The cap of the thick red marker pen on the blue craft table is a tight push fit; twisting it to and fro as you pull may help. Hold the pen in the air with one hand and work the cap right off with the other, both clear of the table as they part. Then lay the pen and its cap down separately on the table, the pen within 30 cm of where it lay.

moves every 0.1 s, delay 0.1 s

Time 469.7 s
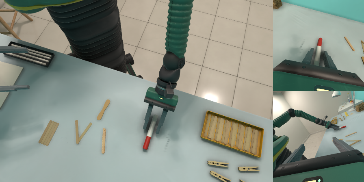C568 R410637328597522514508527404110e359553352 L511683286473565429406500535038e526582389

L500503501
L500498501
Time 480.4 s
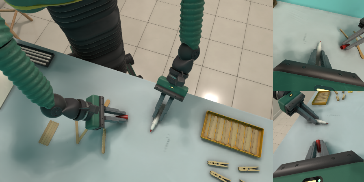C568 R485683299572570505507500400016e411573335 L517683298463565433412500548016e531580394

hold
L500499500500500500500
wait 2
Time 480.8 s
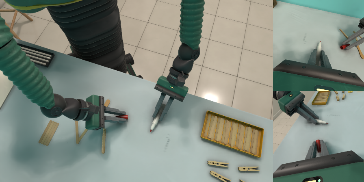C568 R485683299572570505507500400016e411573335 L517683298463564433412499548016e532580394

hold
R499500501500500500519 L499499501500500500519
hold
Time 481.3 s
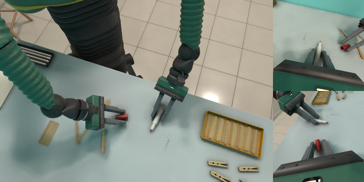C568 R485684299572570505507500400035e411573335 L517684298463564433412499548036e532580394

R500497501500500500511 L500498501500500500511
R499494501 L500495502
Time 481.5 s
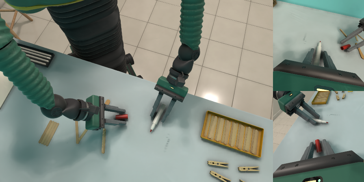C568 R485684299572570505507500400035e411573335 L517684298463564433412499548035e532580394

R498490501500500500507 L500491504501500499507
R495481503 L501482507
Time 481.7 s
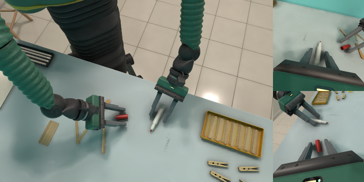C568 R485683299572570505507500400046e411572335 L517683298463564433412499548046e531579394

R492473506500500500509 L500474511500500500509
R487468509 L500468518
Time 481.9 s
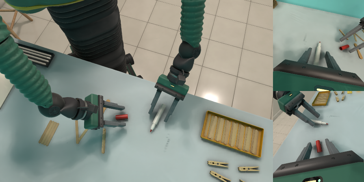C568 R484680299572570505507500400054e410569336 L518680299464565434412500548053e531576395

R482467514500500500505 L499468525500500500505
R480472517 L498473527
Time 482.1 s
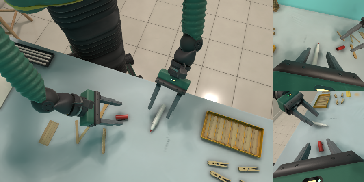C568 R482673300572570505506500400063e408563338 L518674302464565433412500548062e533569398

R481479517 L497480527
R484487514 L497486522
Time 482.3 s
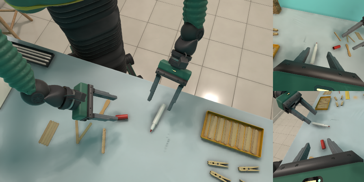C568 R477667304572570504506499400068e404556341 L518668308464565433412500547067e534562403

R489492510 L498492516
R494495506 L499496509
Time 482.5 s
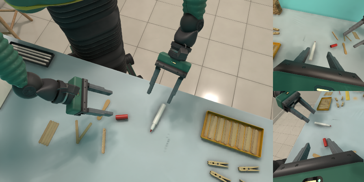C568 R474664307572570504506499400068e402552343 L517665313464565433412500547067e535558406

R498497503501499500503 L499498504500501501503
hold
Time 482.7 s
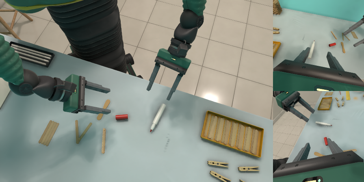C568 R473663308572570504506500400068e401551344 L517664315464565433412500547067e535557408

L499499501500500500500
hold
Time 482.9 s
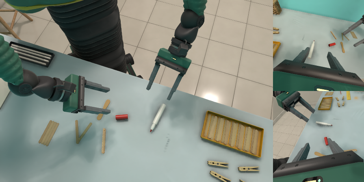C568 R472663308572570505507500400071e401551344 L517664315463565433412500548070e535557408

hold
hold
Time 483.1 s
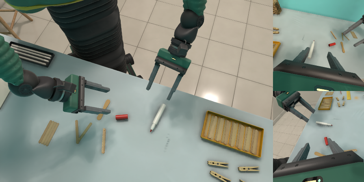C568 R472663308571570505507501400071e401551344 L517664315464565433412500548070e535557408

hold
hold
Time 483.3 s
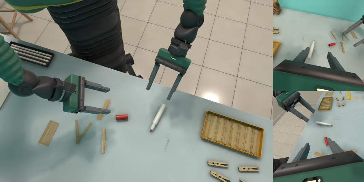C568 R472663308571570505507501400071e401551344 L517664315464565433412500548070e535557408

hold
hold
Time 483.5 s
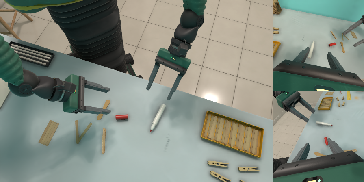C568 R472663308571570505507501400071e401551344 L517664315464565433412500548070e535557408

hold
hold
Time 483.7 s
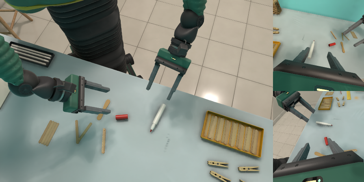C568 R472663308571570505507501400071e401551344 L517664315464565433412500548070e535557408

hold
hold
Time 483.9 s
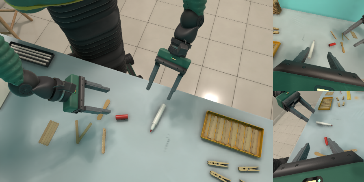C568 R472663308571570505507501400071e401551344 L517664315464565433412500548070e535557408

done
